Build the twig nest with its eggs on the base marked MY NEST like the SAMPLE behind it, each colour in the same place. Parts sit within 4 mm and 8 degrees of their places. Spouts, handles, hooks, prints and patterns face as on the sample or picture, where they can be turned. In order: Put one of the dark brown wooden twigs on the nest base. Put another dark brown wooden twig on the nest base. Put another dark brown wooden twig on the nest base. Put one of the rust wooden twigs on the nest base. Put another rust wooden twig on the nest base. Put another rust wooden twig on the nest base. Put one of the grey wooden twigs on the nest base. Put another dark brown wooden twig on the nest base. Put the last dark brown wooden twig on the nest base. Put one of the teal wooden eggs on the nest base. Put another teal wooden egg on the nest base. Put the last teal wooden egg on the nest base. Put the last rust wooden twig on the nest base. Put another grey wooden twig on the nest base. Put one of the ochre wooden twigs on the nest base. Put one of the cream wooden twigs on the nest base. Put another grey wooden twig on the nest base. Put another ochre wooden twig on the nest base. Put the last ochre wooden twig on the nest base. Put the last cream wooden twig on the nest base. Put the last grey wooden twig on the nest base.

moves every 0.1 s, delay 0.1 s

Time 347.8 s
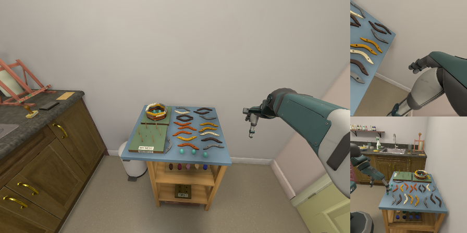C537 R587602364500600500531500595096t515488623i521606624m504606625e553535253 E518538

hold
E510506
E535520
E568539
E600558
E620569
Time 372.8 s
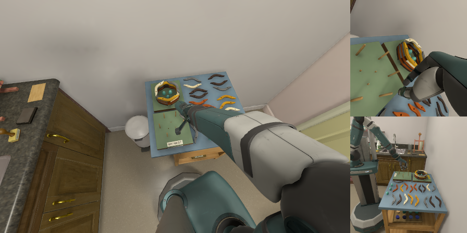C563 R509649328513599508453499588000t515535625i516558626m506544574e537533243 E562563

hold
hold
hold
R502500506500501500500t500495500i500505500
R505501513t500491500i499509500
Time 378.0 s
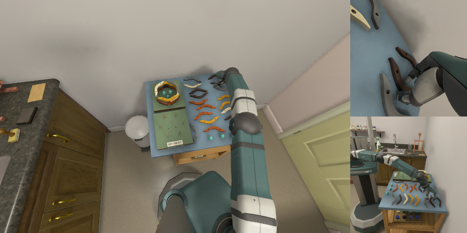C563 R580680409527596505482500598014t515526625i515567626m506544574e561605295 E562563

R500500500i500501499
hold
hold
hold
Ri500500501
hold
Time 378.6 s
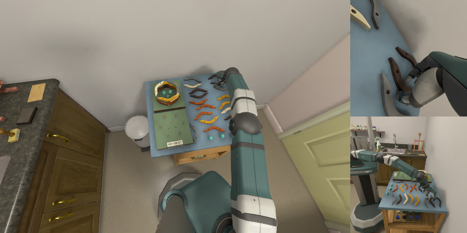C563 R580680409527596505482500598014t515526624i515568625m506544574e561605295 E562563

Rt500503500i500497500
Rt500509501i500495500
Ri500494500
Rt500504500i500495500
Rt500503500i500494500
Rt501504499i501496499m500500499
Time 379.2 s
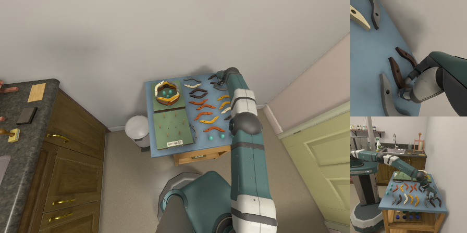C563 R580680409527596505482500598005t515533625i515563626m506544574e561605295 E562563

Rm500500498
Rt501507498i501495498m500500497
R500500499t500506499m500500497
R500495499m500500497
R499489499
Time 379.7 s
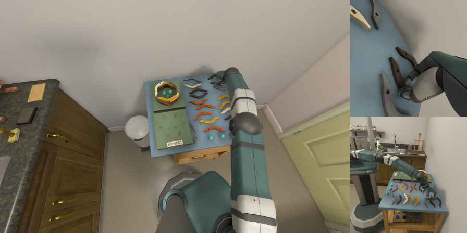C563 R580680409527596505482500598004t515534625i516562626m507544571e561605295 E562563

R491483495501500501500
R481479489501500502500
R471478482500500503500
R463482476500500504500
R460485473500500505500
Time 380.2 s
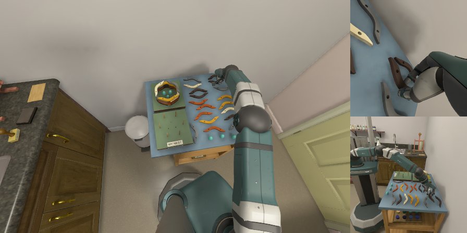C563 R572671405524597506482499598004t515534625i516561626m507544569e558588292 E562563

R459486471499501505500
R460487469499501505500
R461488468499500505500
R461489466499500505500
R462490465499500505500
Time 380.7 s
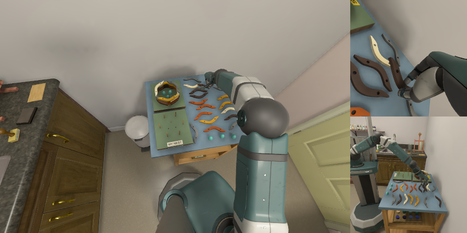C563 R551664389516599506483497598004t515534625i516561626m507544569e549566283 E562563

R464490465499501505500
R465490464498501505500
R466490462498501505500
R467490460499500505500
R469491459499500505500
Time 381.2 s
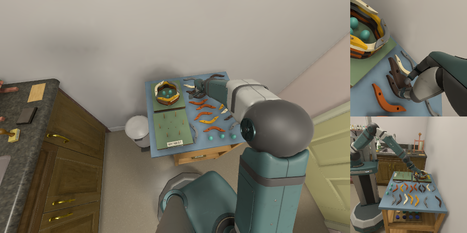C563 R532659369506600505484496599004t515534625i516561626m507544569e542551271 E562563

R471491459498501505500
R472492457498501506500
R473492456498501506500
R475492455498500505500
R477493454498500505500
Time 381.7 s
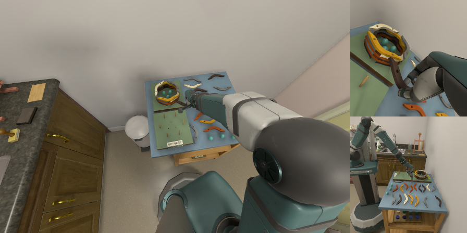C563 R516654346496600503485496599004t515534625i516561626m507544569e538540256 E562563

R479494453497501506500
R481495453497501506500
R485497455497501505500
R488499459498501504500
R491502470498500503500
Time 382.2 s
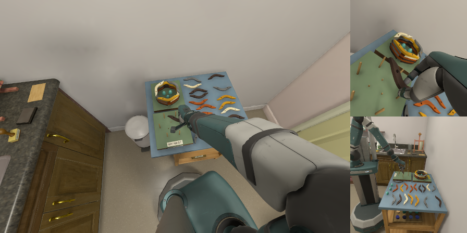C563 R506651321487599500487498599004t515534625i516561626m507544569e538532240 E562563

R494504482498500502500
R496504493
hold
hold
Rt501506498i500496499
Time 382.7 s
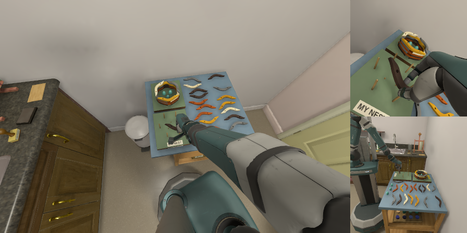C563 R504652312483599498487500599004t515534625i516561626m507544569e538530236 E562563

hold
R501503499500501501500
R502507499500503502500
R502509500
R501510500
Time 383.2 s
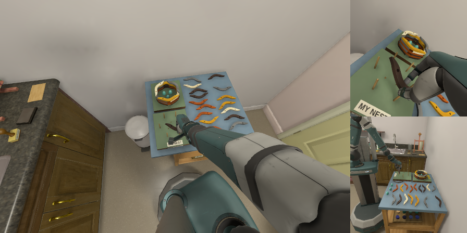C563 R504654312482598498489500599003t515534625i515562626m507544569e537531237 E562563

R498509500
R496507499500499500500
R496506499
R497506499500499500500
R498504500
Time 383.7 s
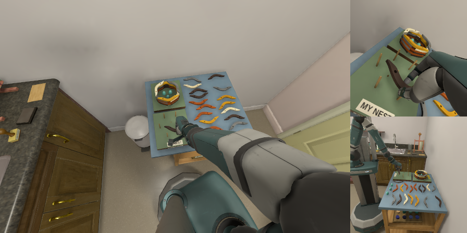C563 R503658312481598498489500599003t515534625i515562626m507544569e535532241 E562563

hold
hold
hold
R499497500
R499493499
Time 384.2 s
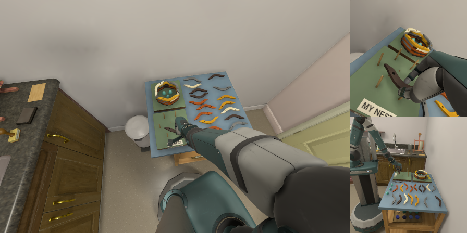C563 R502659312482598498489500599003t515534625i515562626m507544569e535533242 E562563

R496490495500499501500
R493489491
R492493491500499501500
R493498492500499501500
R496501495
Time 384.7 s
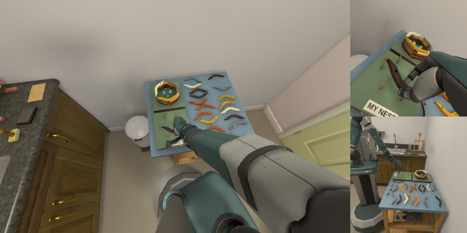C563 R500655309480598498487500599003t515534625i515562626m507544569e536531237 E562563

hold
hold
hold
R502500503500499499500
R505501506500498497500
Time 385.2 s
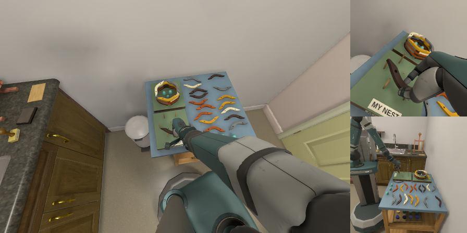C563 R499655308480598497486500599003t515534625i515562626m507544569e536531237 E562563

R508501508500498496500
R509501508501498496500
R507503506
R503506503500499498500
R500507501500499499500
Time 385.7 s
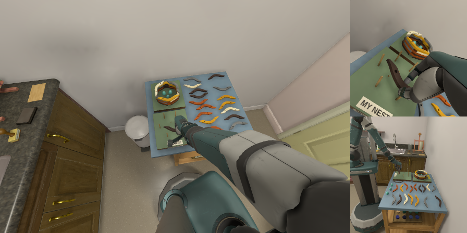C563 R502656312486599498483500599003t515534625i515562626m507544569e536532239 E562563

R498507500
R498507499t500504499i501494499
R498506499
R499504499500500500500
hold
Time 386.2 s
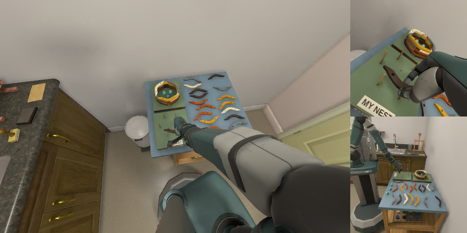C563 R502660312486599497482500598004t515534625i515562626m507544569e535533242 E562563

hold
R500499500
R500496500
R500492499
R497488496500499500500
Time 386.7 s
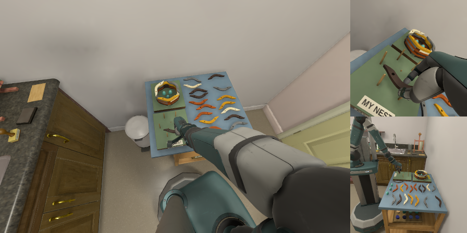C563 R502659312486599497482500598004t515534625i515562626m507544569e535533242 E562563

R493486492500498500500
R492491491500498500500
R494498492500498501500
R496501496
hold
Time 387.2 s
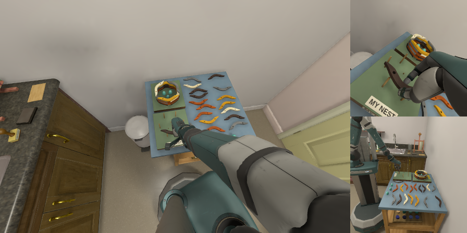C563 R499655308486599497479500598004t515534625i515562626m507544569e536531236 E562563

hold
hold
R501502499499501501500
R502504499499502501500
R501505500
R500506500
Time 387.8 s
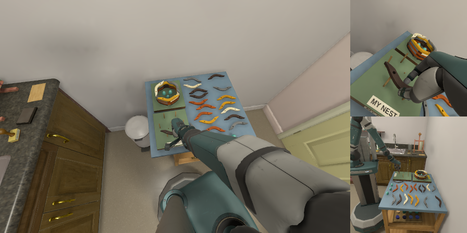C563 R499656308485599496481501598004t515534625i515562626m507544569e535531237 E562563

R500507500
R501507500
R501506500
R500506500
hold
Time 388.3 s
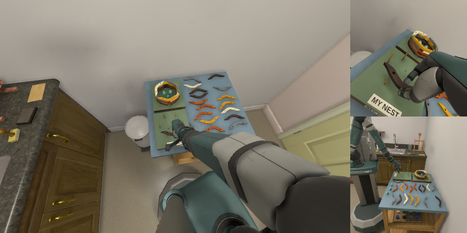C563 R499659308485599496481501598004t515534625i515562626m507544569e534532240 E562563

hold
hold
R500500500500501501500
R500501500500503502500
R500501500500503502500
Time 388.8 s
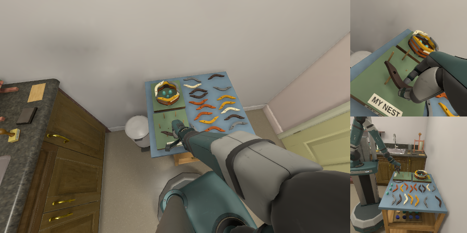C563 R499660308484599497481500598004t515534625i516562626m507544569e534533241 E562563

R500501501500503502500
hold
hold
R500500499500499499500
R500500499500497498500
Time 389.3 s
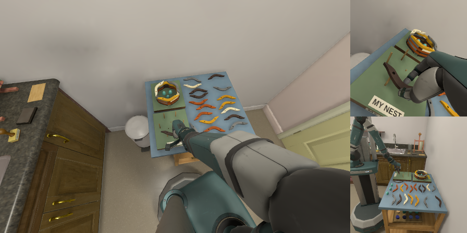C563 R499660308481598497485500599004t515534625i516562626m507544569e534533242 E562563

hold
hold
R500504499
R500509499
R500515499
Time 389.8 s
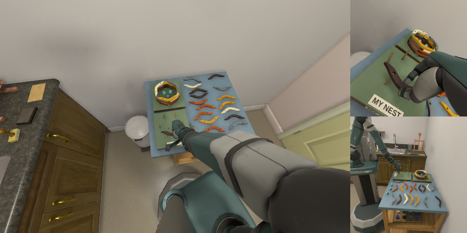C563 R499661308483598497483500599004t515534625i515562626m507544569e533533242 E562563

R500519500
R500521500
R500520499
R500515499
R501509500
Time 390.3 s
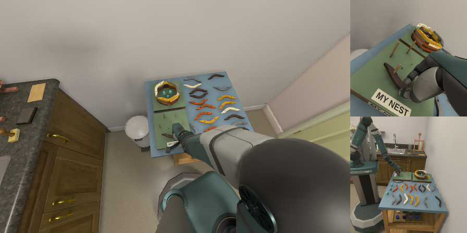C563 R499671308483598497483500599004t515534625i515562626m507544569e530538251 E562563

R501504500
R500502499
hold
hold
Rt501503499i501496499
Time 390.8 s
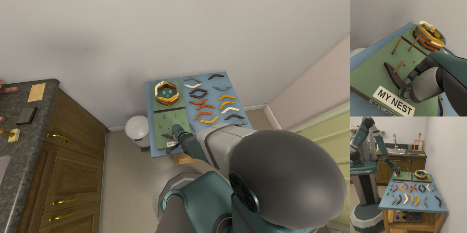C563 R499673308483598497483500599004t515534625i515562626m507544569e529540253 E562563

Rt500501500i500499500
Rt500499500i500501500
Rt500497500i500503500
Rt500495500i500505500
Rt500493500i499506499m500500502
Ri499504499
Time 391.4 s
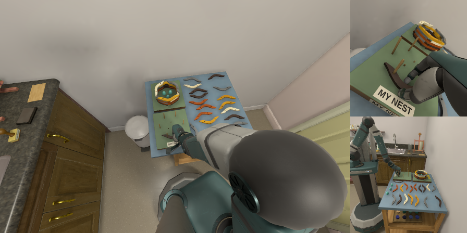C563 R499674308483598497483500599008t515531625i516565626m507544569e529540253 E562563

Ri499501499m500500502
Ri500499500m500500502
Rm500500502
R500498500m500500502
R500493500m500500502
R501485500
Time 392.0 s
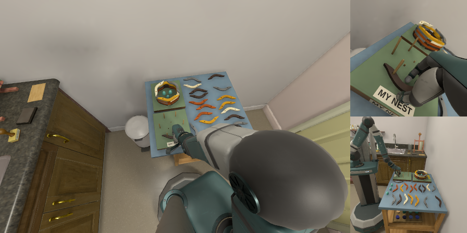C563 R499673308483598497483500599014t515526625i515568626m507544573e529540253 E562563

R502472502
R506462506500500499500
R516462516501501497500
R526468525501503496500
R535479532502504495500
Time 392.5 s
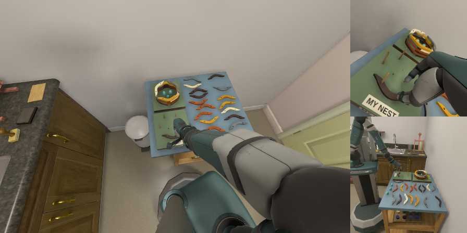C563 R502658311485599498484500599014t515526625i515568626m507543574e535532241 E562563

R541488534502504494500
R545495532501504494500
R547500530501504494500
R549503528502504494500
R551505526501504494500
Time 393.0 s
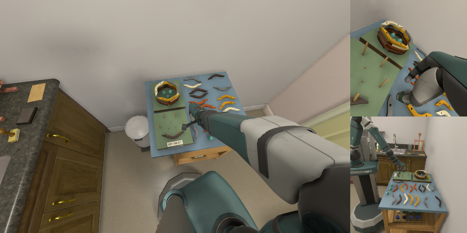C563 R523652328495600501491499600014t515526625i515568626m507543574e541533243 E562563

R552507522501504494500
R553508520501504494500
R553509518501504494500
R554510515500504494500
R555511512500504494500
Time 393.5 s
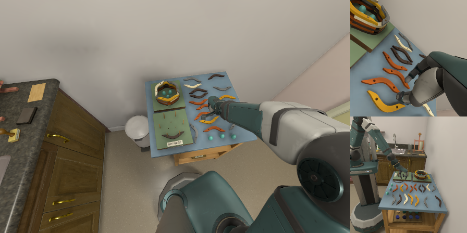C563 R550656340505600502498498600014t515526625i515568626m507543574e549537252 E562563

R555512510500504495500
R555512507500504495500
R554513505499504495500
R550514502499503495500
R545514500499503495500
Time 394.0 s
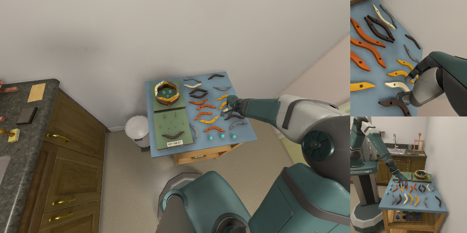C563 R579662345515599500506500600014t515526625i515568626m507543574e559543260 E562563

R533512499
R520509499500501498500
R509505499
hold
hold
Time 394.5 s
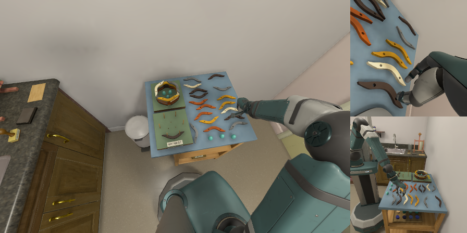C563 R593668345519598498509500600014t515526625i515568626m507543574e565547264 E562563

R501500500
R501501500
R500505500
R500510500500499499500
R500517501500498498500
R500522502500498498500
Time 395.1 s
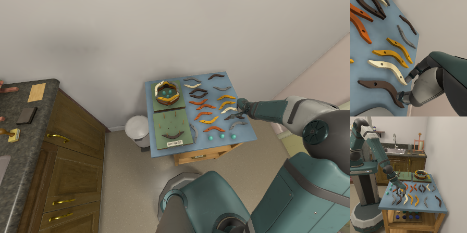C563 R594670345520598498508500600014t515526625i515568626m507543574e566549265 E562563

R499521501
R499516500
R500511499
R500507500
R500504500
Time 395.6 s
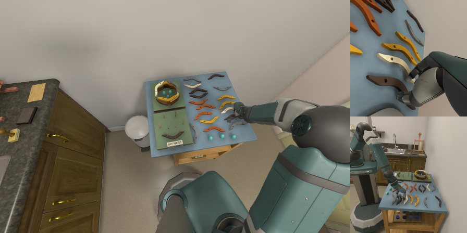C563 R594679346522598499506500600014t515526625i515568626m507543574e568554271 E562563

hold
hold
Rt500506500i500494500
hold
Rt500506500i500494500
Rt501506500i501494500
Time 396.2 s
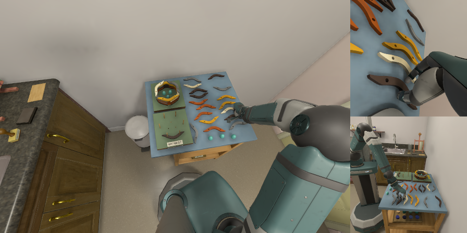C563 R594680346522598499506500600010t515529625i515564626m507543574e568555271 E562563

Rt501505499i501494499m500500499
Rt501505499i501494499m500500497
R500501499t500505498i501494498
Rt500504499m500500497
R500497499
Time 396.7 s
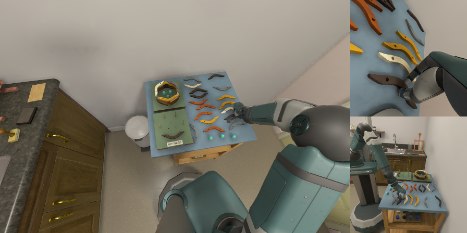C563 R594680346522598499506500600003t515534625i515561626m507544572e568555271 E562563

R500492499m500500498
R493484503500498500500
R482477508500496500500
R470476512500493500500
R460478516500491500500
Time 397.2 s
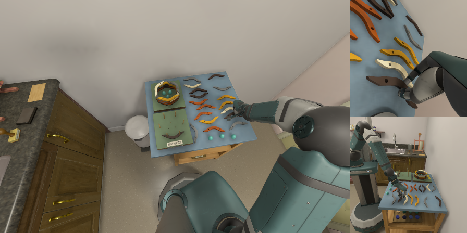C563 R590674347522598499503500600004t515533625i516560625m507544570e565551268 E562563

R453481517500490500500
R449484516500489500500
R447485514500489500500
R447486512500489500500
R446488509500490500500
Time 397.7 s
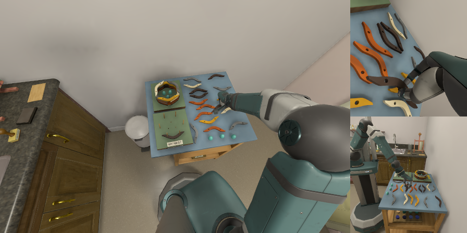C563 R566664356522597503485500599004t515533625i516560625m507544569e554547266 E562563

R445488507500490500500
R445488505500489500500
R444489504501489500500
R444490501500490500500
R444490499500490500500
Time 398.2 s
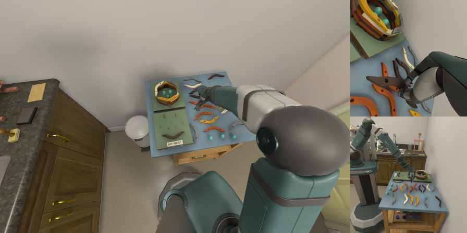C563 R537658359522597508465500594004t515533625i516560625m507544569e543546265 E562563

R445490497500490500500
R445491494500490500500
R444492492500490500500
R444493490500490500500
R447494489501490500500
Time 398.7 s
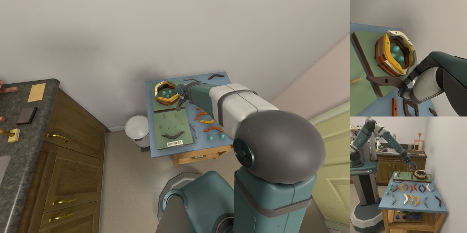C563 R508653358520597512448501585004t515533625i516560625m507544569e533545263 E562563

R451495488501491500500
R460498488500493500500
R473501491500495500500
R484502495
R493501498500499500500
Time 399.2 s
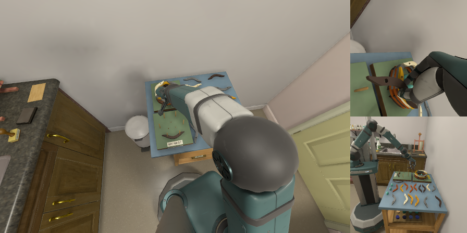C563 R486651353518597515435500576004t515533625i516560625m507544569e526545261 E562563

hold
hold
R500500499 B500500495
Rt501505499 B500500482
B500500464
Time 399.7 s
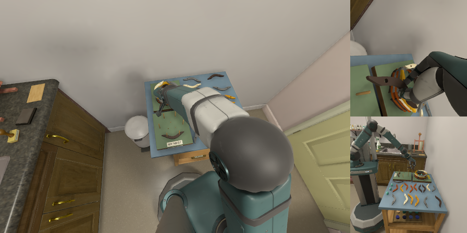C563 R485651352518597515434500576004t515533625i516560625m507544569e525546261 E562563

R502500500 B500500448
B500500439
B500500439
R500500500 B500500444
B500500456
